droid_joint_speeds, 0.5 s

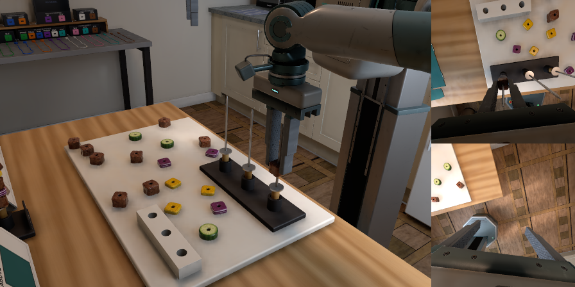R joints -19 128 24 123 -58 72 -130, 450 -369 294, 0 0 -100, -14 -99 0, 128. L joints 93 70 -92 125 -89 90 -110, 468 378 136, -1 0 -100, 27 -96 0, 30. Torso joints 723. Base. Camera 775 935 496, -27 -85 -46, -95 30 1

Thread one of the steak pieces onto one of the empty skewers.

[0.00, 0.00, 0.00, 0.00, 0.00, 0.00, 0.00, 0.00, -0.06, 0.00, -0.02, 0.00, -0.06, -0.05, 0.00, 0.79, 0.000, 0.000, 0.000, 0.000]
